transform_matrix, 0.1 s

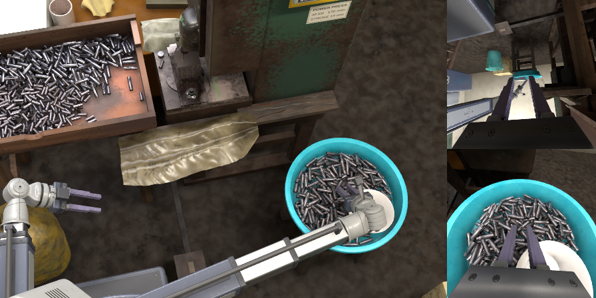R 338 -841 483, 68 -1 -73, -1 -100 0, 21. L 427 -76 539, -14 -85 -50, 99 -16 0, 32. Camera -308 -213 2331, 42 -14 -90, -23 -97 4
right matrix: 0.732 -0.014 0.681 0.338 -0.011 -1.000 -0.009 -0.841 0.681 -0.001 -0.732 0.483; gripper: 0.021
left matrix: 0.076 0.987 -0.138 0.427 0.494 -0.158 -0.855 -0.076 -0.866 -0.003 -0.500 0.539; gripper: 0.032

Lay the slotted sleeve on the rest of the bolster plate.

right matrix: 0.681 -0.014 0.732 0.333 -0.011 -1.000 -0.010 -0.843 0.732 -0.001 -0.681 0.494
left matrix: 0.076 0.987 -0.138 0.427 0.492 -0.158 -0.856 -0.076 -0.867 -0.003 -0.498 0.538
